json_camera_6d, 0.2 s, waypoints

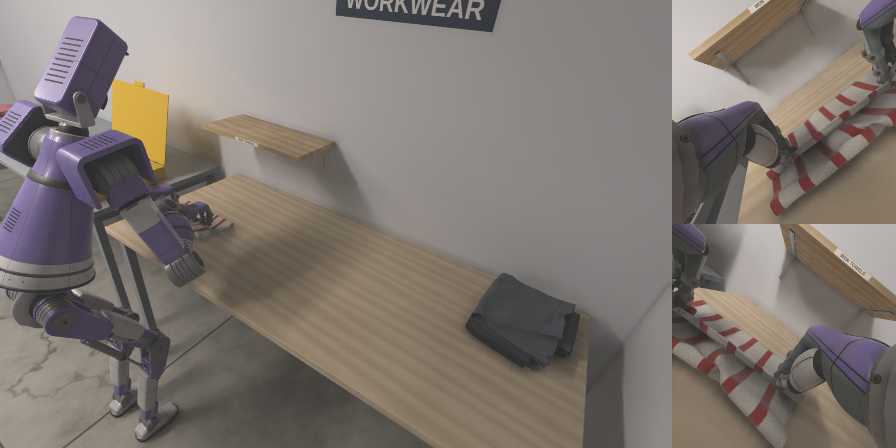R -535 -9 1439, 12 60 79, 45 -74 50, 0, tips 14 40 125, 21 48 125, 5 49 124, -13 47 122. L -696 -77 1528, 20 64 74, -66 65 -39, 0, tips 13 -41 125, 21 -51 126, 5 -50 125, -12 -47 122. Base. Camera 1639, 7 -84 -53
{"right": {"position": [-0.535, -0.009, 1.439], "rotation": [-0.887, -0.294, 0.357, 0.447, -0.741, 0.501], "gripper": 0.000, "thumb": [0.014, 0.040, 0.125], "index": [0.021, 0.048, 0.125], "middle": [0.005, 0.049, 0.124], "ring": [-0.013, 0.047, 0.122]}, "left": {"position": [-0.696, -0.077, 1.528], "rotation": [0.728, 0.409, -0.550, -0.656, 0.647, -0.387], "gripper": 0.000, "thumb": [0.013, -0.041, 0.125], "index": [0.021, -0.051, 0.126], "middle": [0.005, -0.050, 0.125], "ring": [-0.012, -0.047, 0.122]}, "base": [0.000, 0.000, 0.000]}

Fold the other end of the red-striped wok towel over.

{"right": {"position": [-0.539, 0.002, 1.440], "rotation": [-0.887, -0.294, 0.357, 0.446, -0.746, 0.494], "gripper": 0.000, "thumb": [0.019, 0.073, 0.108], "index": [0.019, 0.029, 0.116], "middle": [0.005, 0.041, 0.120], "ring": [-0.013, 0.048, 0.122]}, "left": {"position": [-0.701, -0.066, 1.529], "rotation": [0.728, 0.412, -0.548, -0.655, 0.652, -0.381], "gripper": 0.000, "thumb": [0.019, -0.074, 0.108], "index": [0.019, -0.031, 0.117], "middle": [0.005, -0.041, 0.121], "ring": [-0.012, -0.047, 0.122]}, "base": [0.000, 0.000, 0.000]}
